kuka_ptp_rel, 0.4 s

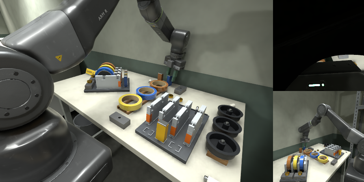R joints 4 63 53 8 62 13, 723 -83 51, 4 12 -99, -35 -93 -12, 32. Torso joints 463. Base. Camera 21 -290 331, 75 47 -46, 54 -84 1

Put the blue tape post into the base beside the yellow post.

PTP_REL {A1 -0.04, A2 -0.26, A3 0.01, A4 -0.02, A5 0.24, A6 0.07}
GRIP(0.2)
